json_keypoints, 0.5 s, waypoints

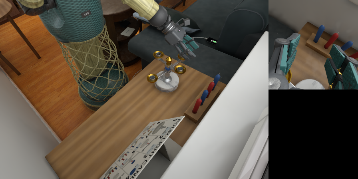R 801 235 228, 67 34 -65, 45 -89 0, 60. Base. Camera 1131 -318 752, -51 32 -80, 62 78 -9
{"arm": {"points": [720.1, 193.6, 306.5, 783.1, 270.4, 228.0, 819.2, 198.6, 227.9]}, "base": [0.0, 0.0, 0.000]}

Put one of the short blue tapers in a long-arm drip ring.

{"arm": {"points": [819.4, 171.7, 288.9, 896.9, 218.4, 202.6, 907.0, 148.7, 202.7]}}
